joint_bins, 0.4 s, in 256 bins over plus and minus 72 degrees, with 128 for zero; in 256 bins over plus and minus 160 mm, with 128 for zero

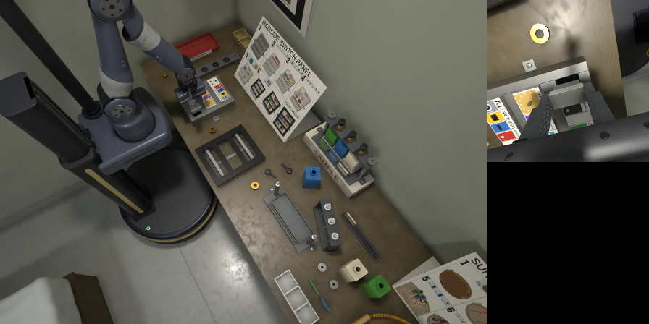R joints 7 24 130 1 26 82, 303 -28 103, 1 1 -100, -100 0 -1, 44. Torso joints 540. Base. Camera 132 -761 1122, 19 37 -91, 86 -51 -3

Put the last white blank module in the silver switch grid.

128 131 128 128 125 128 79 128 128 128 128
